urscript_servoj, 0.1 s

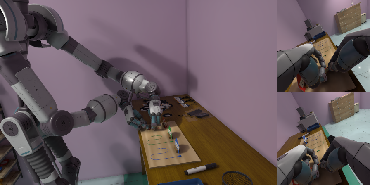R joints 26 -3 -58 80 -40 -111 173, 565 61 25, 77 -14 -62, -27 -96 -11, 0, tips 21 52 152, 26 63 155, 9 56 79. L joints 45 36 -60 81 95 -49 -56, 609 59 10, -9 -23 -97, -26 94 -20, 0, tips 23 -49 133, 31 -64 136, 9 -56 77. Torso joints 564. Base. Camera 622 -949 535, -8 96 -28, 99 6 -8
servoj([0.4502, -0.0441, -1.0189, 1.4030, -0.6958, -1.9433, 3.0149]) # right
rq_move(255) # right
set_thumb([0.021, 0.052, 0.152]) # right
set_index([0.026, 0.063, 0.155]) # right
set_middle([0.009, 0.056, 0.079]) # right
servoj([0.7793, 0.6197, -1.0416, 1.4098, 1.6657, -0.8639, -0.9768]) # left
rq_move(255) # left
set_thumb([0.023, -0.049, 0.133]) # left
set_index([0.031, -0.064, 0.136]) # left
set_middle([0.009, -0.056, 0.077]) # left
set_torso([0.564])
set_base([0.000, 0.000, 0.0000])

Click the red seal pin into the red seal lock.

servoj([0.4531, -0.0476, -1.0173, 1.3856, -0.6896, -1.9354, 3.0146]) # right
set_thumb([0.026, 0.086, 0.135]) # right
set_index([0.033, 0.024, 0.133]) # right
set_middle([0.009, 0.055, 0.079]) # right
servoj([0.7792, 0.6202, -1.0414, 1.4125, 1.6641, -0.8629, -0.9751]) # left
set_thumb([0.026, -0.059, 0.127]) # left
set_index([0.030, -0.053, 0.129]) # left
set_base([0.000, 0.000, 0.0001])
